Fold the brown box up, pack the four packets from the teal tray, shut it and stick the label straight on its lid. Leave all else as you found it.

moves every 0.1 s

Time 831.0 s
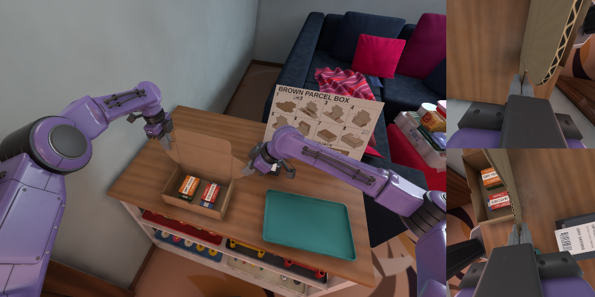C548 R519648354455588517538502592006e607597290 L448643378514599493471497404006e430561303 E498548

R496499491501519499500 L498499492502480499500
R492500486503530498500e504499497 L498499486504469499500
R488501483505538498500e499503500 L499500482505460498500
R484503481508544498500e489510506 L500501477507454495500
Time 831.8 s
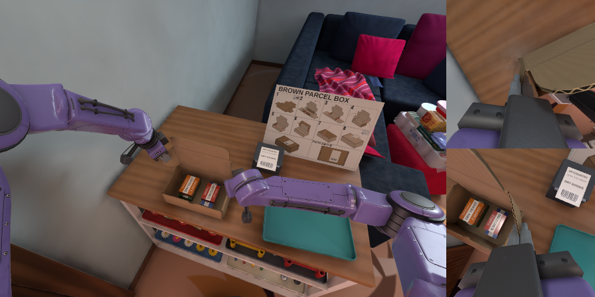C548 R510650344495580560598491520006e598604295 L449645366517595527565510425006e428535293 E498548

R476507494515549506500e432541509 L511506481507450486500
R477508496517546507500e431542500 L512507483507453484500
R479508496518541507500e435540491 L511507485508458484500
R484510495519527504500 L506510486511472486500
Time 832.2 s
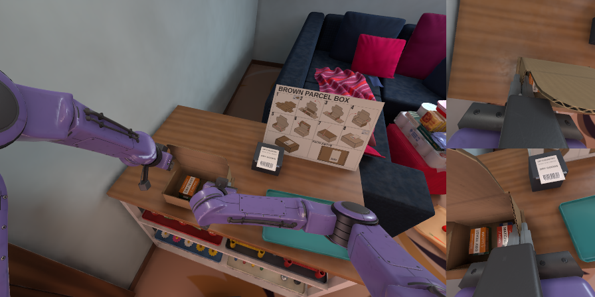C548 R503652343521569569596499471006e574618296 L452647360514589543594501467006e434529289 E498548

R491511493520513499500 L501511487515487490500
R496513492520501494500 L497513488518498493500
R499513493519497491500 L496513490518503495500
R500512494516497492500 L496512492516504496500
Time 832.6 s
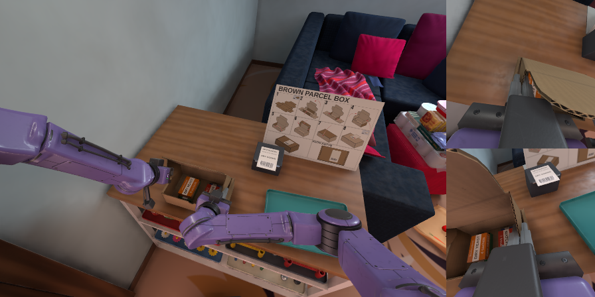C548 R501656340530551581593505463006e568623293 L451650357518577562597496477006e418535290 E498548

R500509496513498493500 L498510494513503497500
R500506497508499496500 L499506496
L500503498503501499500
hold
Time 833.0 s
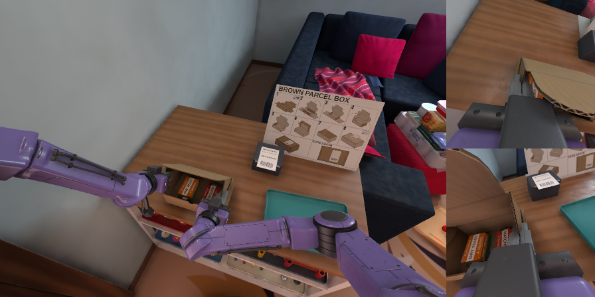C548 R500658339531540586594503465006e567624292 L451653355521568570596496474006e408542290 E498548

hold
hold
L499499499500503502514
L497497496501505504500
L493485485
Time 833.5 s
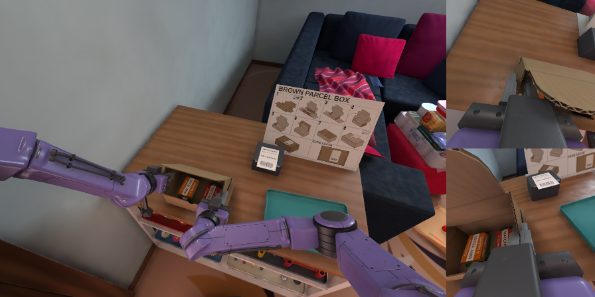C548 R500658339531540586594503465006e566624292 L451653355522568570596498471020e408541290 E498548

L488473477500504503500
L480461484497514508500
L474456499493527515500
L477453513491536521500
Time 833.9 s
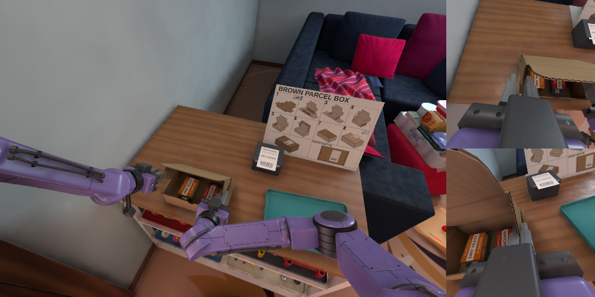C548 R500658339531540586594503465006e566624293 L445641350526572565590506457020e404531279 E498548

R500500501 L486453519489539523500
L504455519489540524500
L521459517489540524517
L537469510490540524500
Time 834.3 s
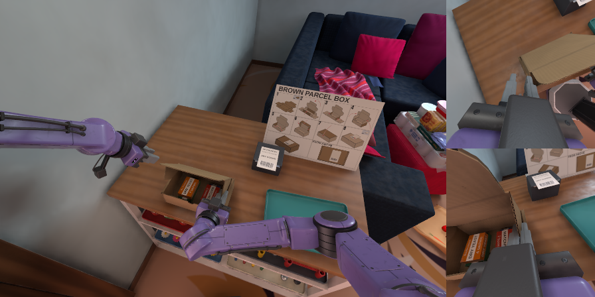C548 R501658339531540586594503465006e567624293 L444626356530586541556519419025e406524273 E498548

L548480504490540523528
L556493497490540523500
L559501492490540523517
L561508487490540523500
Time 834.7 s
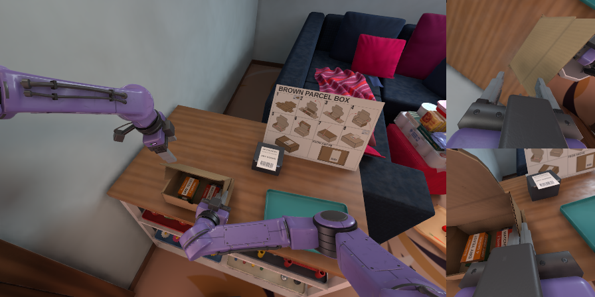C548 R501658339531540586594503465006e567624293 L462621356517597517506517402070e421524282 E498548

L557513483490537521500
L537519477493526514500
L514524474497513507500
L497527476
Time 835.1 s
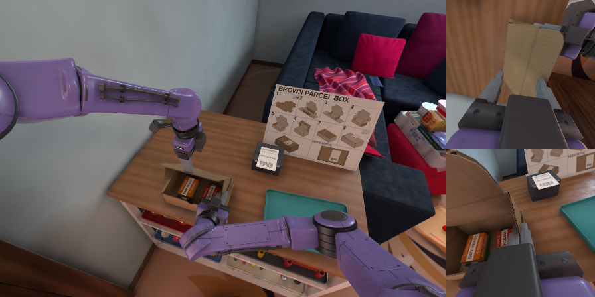C548 R500658339531540587594504465006e566623292 L476627349501600505470505405070e434527287 E498548

L493529482
L495530490
L498530498
L501527504
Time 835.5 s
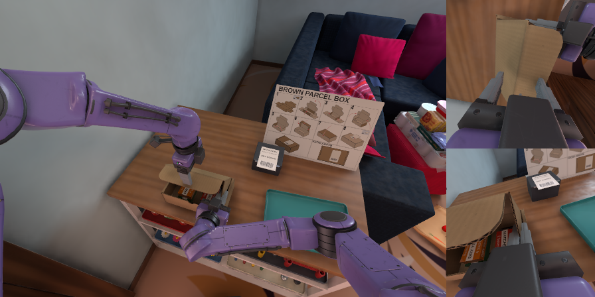C548 R501659339531539587594503465006e566624293 L475637344501600505469505405070e436529289 E498548

L502524507500500500496
L501520506501500499500
L500517505503500499483
L500513504506499498500
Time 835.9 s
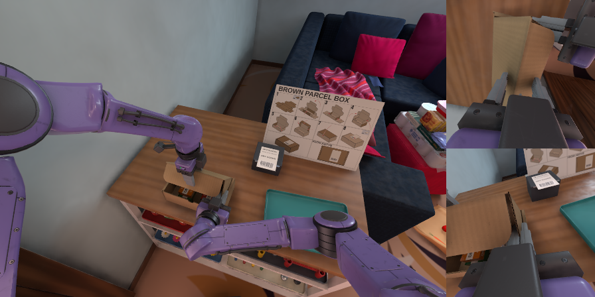C548 R501659339531540586593503465006e566624293 L476643346502600505468506405050e437533292 E498548

L501510505508499497494
L501509505510499496500
L501508504510499496494
hold
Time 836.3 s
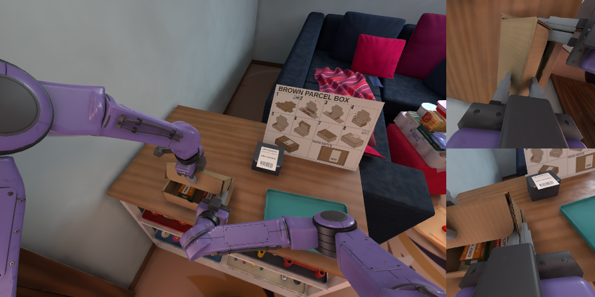C548 R501659339531539586594503465006e566624293 L476645348505598517469518407040e439531291 E498548

hold
L499504501500500499500
hold
hold
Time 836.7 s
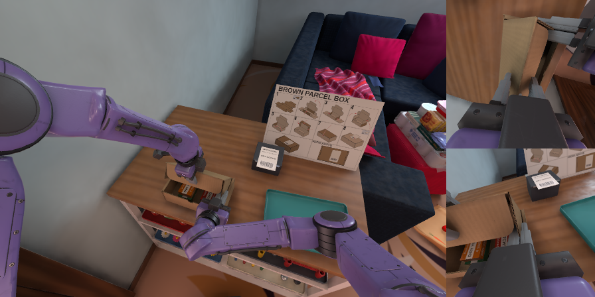C548 R501659339531540586594503465006e566624293 L476645348506598520469521407040e440531290 E498548

L499503501500499500500
hold
hold
R500499499500500500510
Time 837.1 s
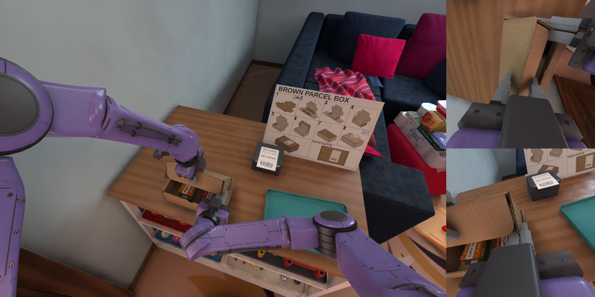C548 R501659339531540586594503465006e566624293 L476645348506598520469521407040e440531290 E498548

R500497495 L499504500500499499497
R493490480 L499506498503499499508
R489483463e493529470 L498508496506499498507
R499481453e502537457 L497512493511499496500
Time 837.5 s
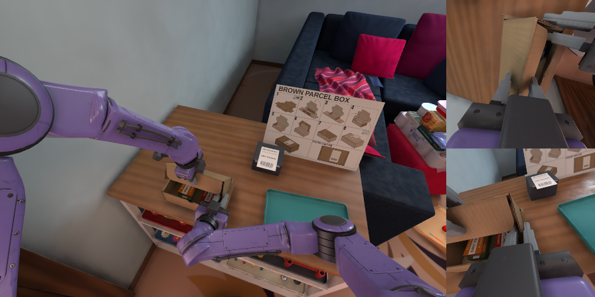C548 R499656334531540586594503465016e566627289 L476646348507597523469524408038e441530289 E498548

R515483455e516534454 L497514491514499495500
R520490470e519520469 L497511493511499496500
Re512509484 L498505497506499498500e527496491
Le514499495
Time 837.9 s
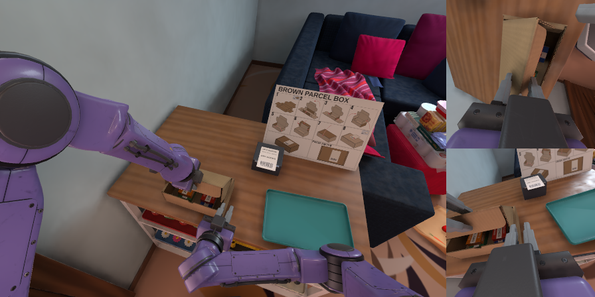C548 R503652323530540586594504465016e570636278 L476649346511593535471537412037e452527286 E498548

L498501502500500499490
R499501500 Le508501498
L499501501500500500500
L499501501500499500508
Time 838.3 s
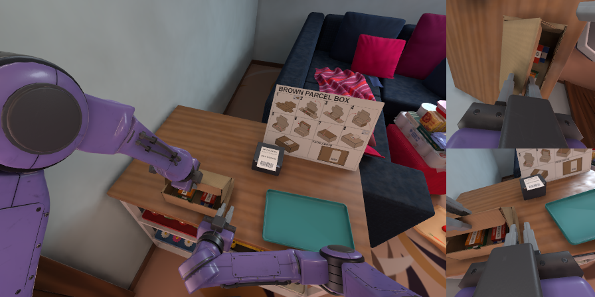C548 R504652322531540586594503465016e571636277 L476649345512593535471537412028e455527285 E498548

hold
hold
hold
L498507497507500498496
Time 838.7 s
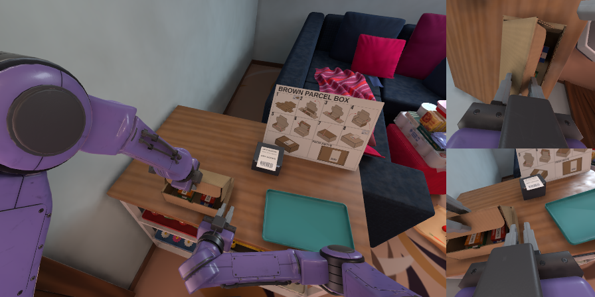C548 R504652322531540586594503465016e570636277 L475649345512593535471537412037e455527285 E498548

R500500501 L497514493514500496500
R500500501501500500500 L496519490519500494495
L496519491518500494500e502515512
L497517492517500494497e496518516
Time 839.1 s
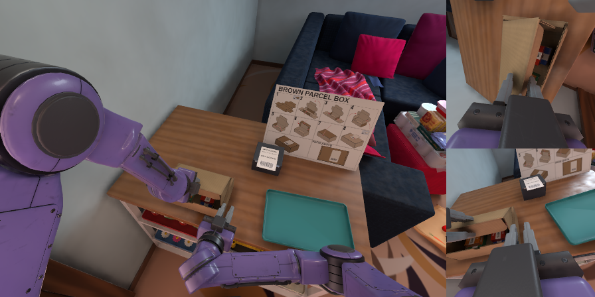C548 R504652322531539587594504465016e570636277 L474654343517584552474554420032e457530287 E498548

L497515492514500495500e492519517
L497513492511500496500e491518516
L496511492505500499507e489513512
L495509492490499504500e482499504
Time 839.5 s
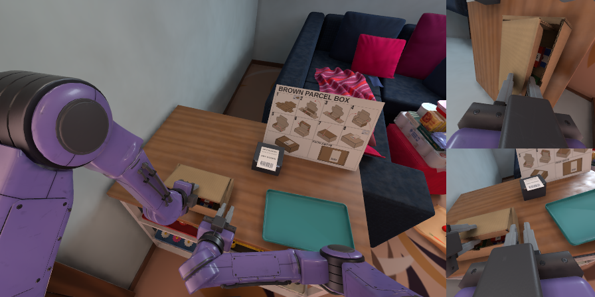C548 R504652322531539587594504465016e570636277 L474659340521575563477566429033e454536292 E498548

L495505491473499510500e491487493
L497503490464500511511
L498505488467500509500
L499507488476500506500
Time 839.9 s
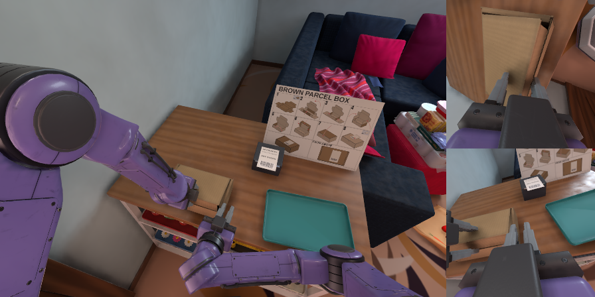C548 R504652322531539587594504465016e571636277 L472661338512591539472541413050e455532289 E498548

L499506492487500504500
Le502503501
hold
Le492501503
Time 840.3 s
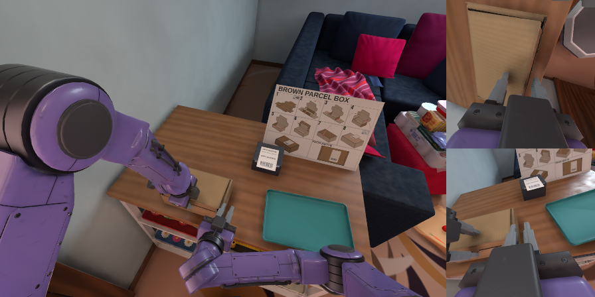C548 R504652322531539587594504465016e570636277 L472662336508597525470526408050e457532289 E498548

hold
Le492501503
hold
Le491501504
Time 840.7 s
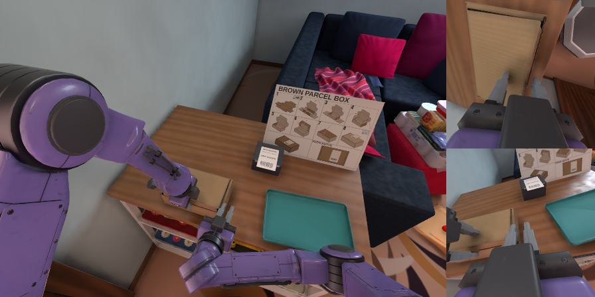C548 R504652322531539587594504465016e570636277 L472662335508597525470526408050e455532289 E498548

L500503498497500501508
L499507496493500502500e481508511
L499511496491500502500
L499514497
